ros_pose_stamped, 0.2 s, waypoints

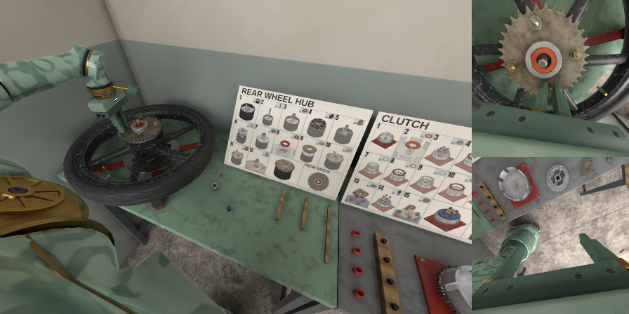R 314 -477 341, 1 1 -100, 1 -100 0, 110. L 346 666 164, 0 0 -100, -86 -50 0, 12. Base. Head 35 45. Camera 151 47 531, 58 41 -71, 57 -82 0
right_pose: {position: {x: 0.3135, y: -0.4767, z: 0.3413}, orientation: {x: -1.000, y: -0.003, z: -0.005, w: 0.002}}
right_gripper: {position: 0.1100}
left_pose: {position: {x: 0.3458, y: 0.6658, z: 0.1637}, orientation: {x: -0.867, y: 0.498, z: 0.000, w: 0.001}}
left_gripper: {position: 0.0121}
base: {forward: 0.0000, left: 0.0000, turn_left: 0.000}
head: {pan: 0.610, tilt: 0.785}

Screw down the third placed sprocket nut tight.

right_pose: {position: {x: 0.3133, y: -0.4767, z: 0.3411}, orientation: {x: -1.000, y: -0.003, z: -0.005, w: 0.003}}
left_pose: {position: {x: 0.3461, y: 0.6657, z: 0.1643}, orientation: {x: -0.789, y: 0.614, z: 0.004, w: 0.003}}
left_gripper: {position: 0.0001}
head: {pan: 0.607, tilt: 0.786}
